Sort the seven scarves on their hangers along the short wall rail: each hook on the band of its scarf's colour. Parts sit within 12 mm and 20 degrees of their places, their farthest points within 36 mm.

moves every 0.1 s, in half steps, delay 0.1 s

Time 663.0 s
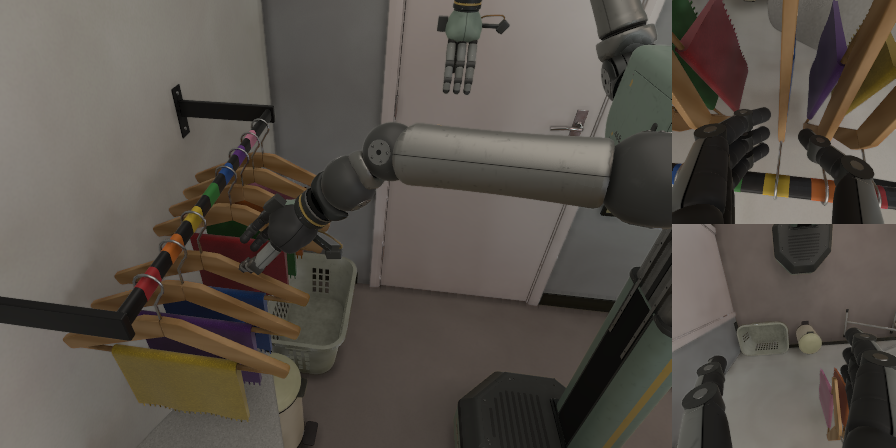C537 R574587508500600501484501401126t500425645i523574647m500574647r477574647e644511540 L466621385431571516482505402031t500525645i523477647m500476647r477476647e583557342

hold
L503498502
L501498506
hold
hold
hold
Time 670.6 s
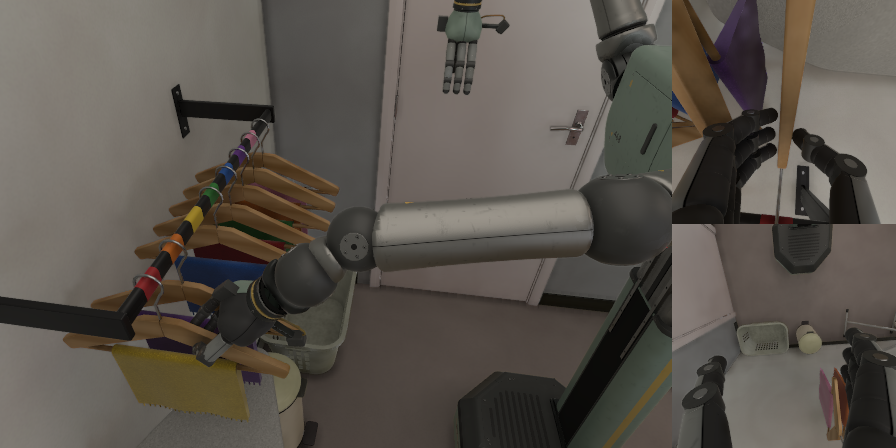C537 R573587508500600501484501401126t500425645i523574647m500574647r477574647e644511540 L453633350431571515483505402016t500517645i523485646m500484646r477487646e579570343

Lt500495500i500505500m500504500
Lt500501500i500505500m500504500r500499500
L503498502t500501500i500501500m500505500
Lm500505500
Li500499500m500505500
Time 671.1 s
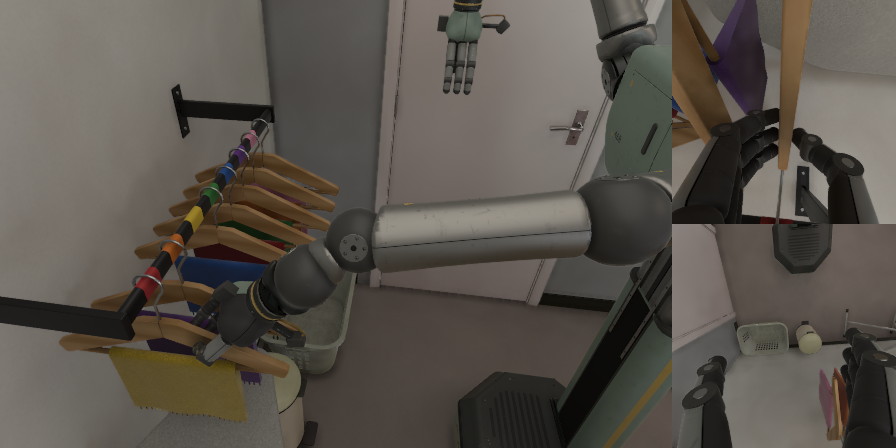C537 R573587508500600501484501401126t500425645i523574647m500574647r477574647e644511540 L453633350431571515483505402010t500517645i523489647m500489647r477488647e579570343

Lt500494498i500504499m500502499r500503499
Lt500483493i500509497m500506497r500508497
Lt500474487i500514494m500511494r500513495
L504496501t500474486i500514494m500513494r500513495
L507488501i500515493m500514493
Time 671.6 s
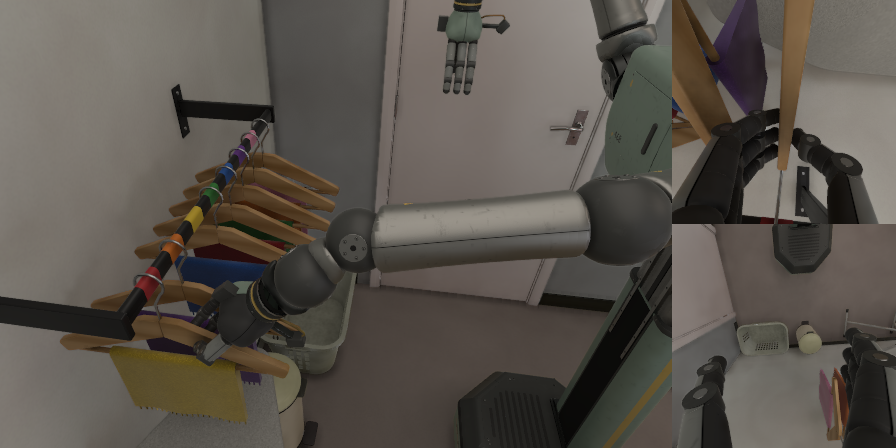C537 R573587508500600501484501401126t500425645i523574647m500574647r477574647e644511540 L453633350431571515483505402006t500514644i523490646m500490646r477490646e579570343

L510478500m500514494
L512470501i500514494r500513494
L514466501r500514494
L518466499
L521466499
